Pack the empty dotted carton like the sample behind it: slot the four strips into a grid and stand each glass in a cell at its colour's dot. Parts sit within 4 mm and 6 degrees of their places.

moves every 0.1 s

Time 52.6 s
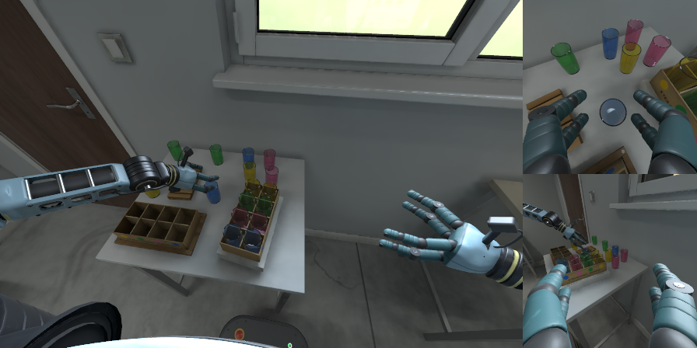C548 R574595303431522569571502571112t519434631i519566631m481566631r481434631e580615204 L453627360542571556580500440062t519539631i519461631m481461631r481539631e380560278

L509507504
hold
hold
L499500499
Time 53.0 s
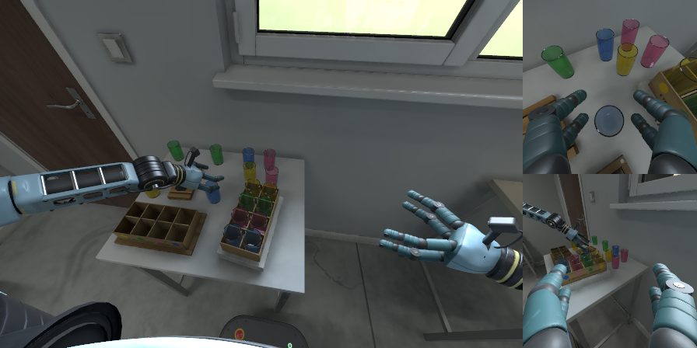C548 R574595303431522569571502571112t519434631i519566631m481566631r481434631e580615204 L455629362543571556579501438062t519539631i519461631m481461631r481539631e382561281

hold
hold
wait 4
L500506499
L500512499499500499500
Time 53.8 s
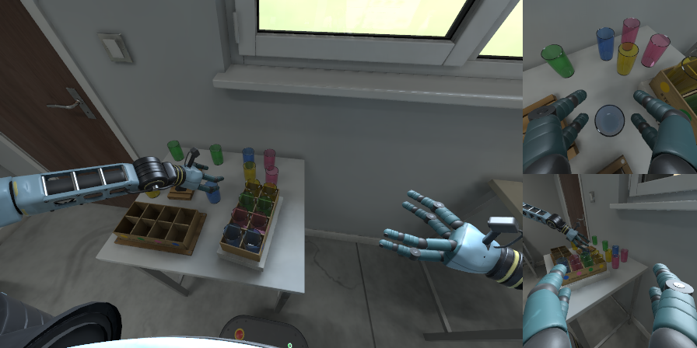C548 R574595304431522569571502571112t519434631i519566631m481566631r481434631e580615204 L455630362543571556579501438062t519539631i519461631m481461631r481539631e382561281

L500516499
L500515499t500494500i500506500m500506500r500494500
L500514499t500498500i500504500m500504500r500496500
L500512499t500488498i500519497m500519497r500481497
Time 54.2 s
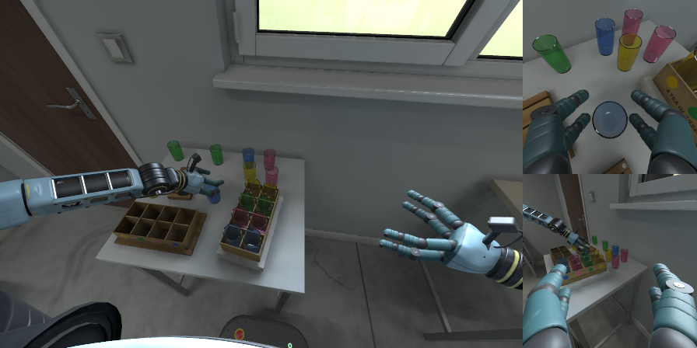C548 R574595303431522569571502571112t519434631i519566631m481566631r481434631e580615204 L455636362544571555579499438054t519536631i519465631m481465631r481535631e383563282

L500508499t500495500i500505500m500505500r500495500
Lt500495500i500505500m500505500r500495500
Lt500496499i500506499m500508499r500492499
Lt500486496i500522493m500524494r500476494
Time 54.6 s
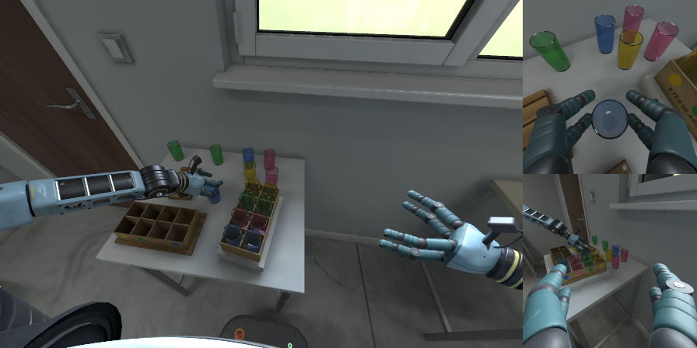C548 R574595304431522569571502571112t519434631i519566631m481566631r481434631e580615205 L455637362544571555579499438037t519528630i519475630m481470631r481531631e383563283

Lt500478492i500534485m500536486r500463486
L500498499t500485495i500523490m500531489r500469489
L500490499t500510503i500483505m500502500r500497500
L500478498t500516506m500503501
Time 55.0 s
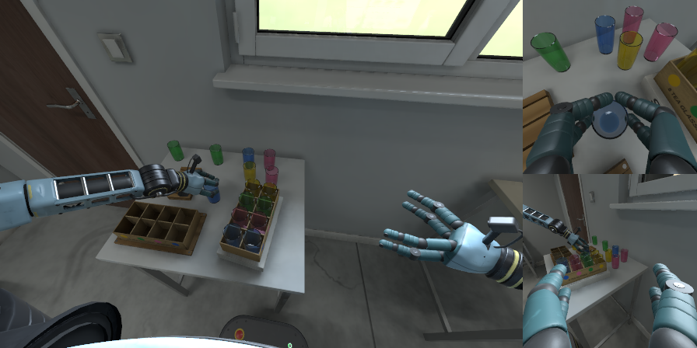C548 R574595303431522569571502571112t519434631i519566631m481566631r481434631e580615204 L455636362544571555579499438012t519518628i519490626m481469631r481530631e383563283

L498465495500501500500r500496500
L494457488500503500500m500505500
L486460477500506500500m500506500r500494500
L479468466500510500500m500507499
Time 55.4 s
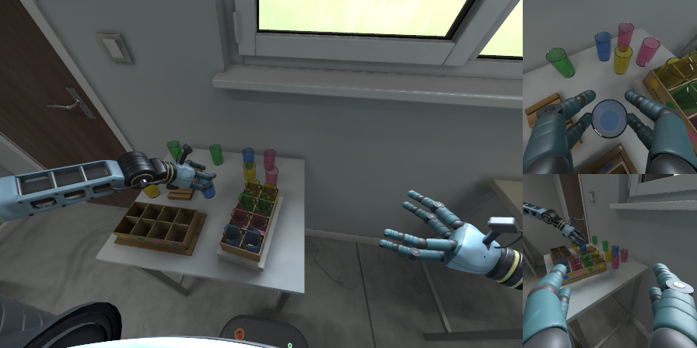C548 R574595303431522569571502571112t519434631i519566631m481566631r481434631e580615204 L453623358545571554577500436038t519527631i519474631m481469632r481531632e379559275

L473480457500512500500r500493499
L471489453500514499500m500508498e488498442
L472494455500513499500m500509498r500492498e492501444
L475497460500512499500t500502500i500498500m500507498r500493498
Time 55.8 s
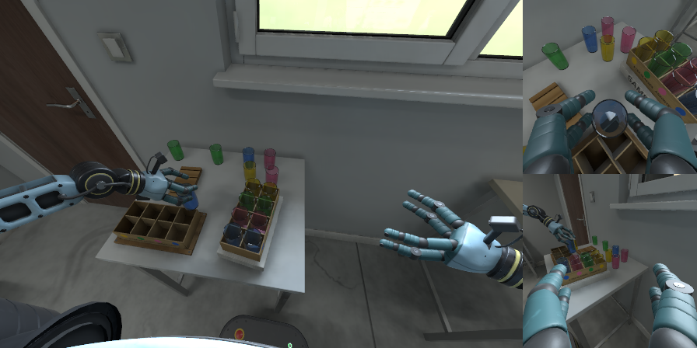C548 R574594304431522569571502571112t519434631i519566631m481566631r481434631e581615205 L443618343553571546566500425038t519527631i519473631m481469632r481531632e374557255

L483502471500509500500m500507498
L490508482500506500500
L496508492m500508498
Lr500492499
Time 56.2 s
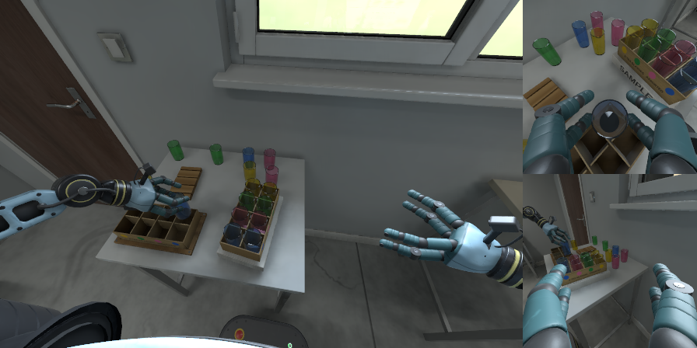C548 R574594304431522569571502571112t519434631i519566631m481566631r481434631e581615205 L438620335557571542559500419042t519529631i519471631m481469631r481531631e374557247

hold
Lm500509498
hold
Lr500491498
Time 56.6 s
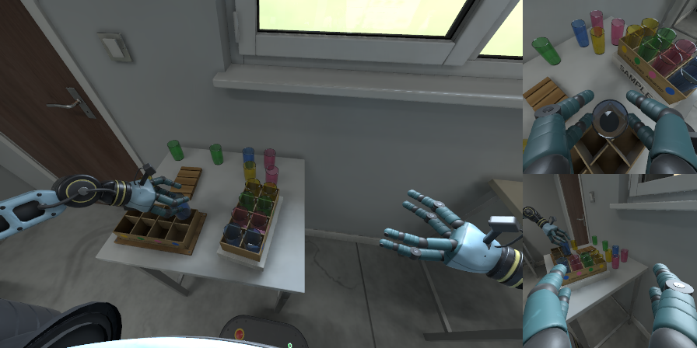C548 R574594304431522569571502571112t519434631i519566631m481566631r481434631e581615205 L438620335557571542559500419042t519529631i519471631m481470631r481531631e374557247

Lr500490498
hold
L500500499
L500502498m500510498r500490498
L500506498499500500500m500510499
